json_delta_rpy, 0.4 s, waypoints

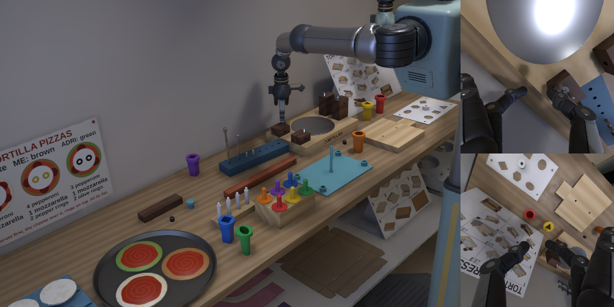R 476 -352 322, 0 0 -100, -64 77 0, 25, tips 0 -22 144, 23 101 131, 0 21 146, -23 98 133. L 666 76 99, 2 -1 -100, -70 72 -2, 32, tips 0 25 145, 23 -101 131, 0 -25 146, -23 -101 130. Base. Camera -652 1466 949, 68 -56 -47, -67 -74 -8

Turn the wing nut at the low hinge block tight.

{"right": {"position": {"x": -0.4, "y": -0.5, "z": 0.0}, "grip": 0.21, "thumb": {"thumb_x": 0.0, "thumb_y": -0.1, "thumb_z": 0.2}, "index": {"index_x": 0.0, "index_y": 2.7, "index_z": -1.8}, "middle": {"middle_x": 0.0, "middle_y": 0.3, "middle_z": 0.1}, "ring": {"ring_x": 0.0, "ring_y": 4.6, "ring_z": -4.7}}, "left": {"position": {"x": -30.4, "y": -0.2, "z": -0.4}, "rotation": {"roll": 0.0, "pitch": 0.1, "yaw": 0.1}, "grip": 0.24, "thumb": {"thumb_x": 0.0, "thumb_y": -1.1, "thumb_z": -0.9}, "index": {"index_x": 0.0, "index_y": -2.1, "index_z": -2.1}, "middle": {"middle_x": 0.0, "middle_y": 0.5, "middle_z": -0.1}, "ring": {"ring_x": 0.0, "ring_y": -1.5, "ring_z": -1.5}}}
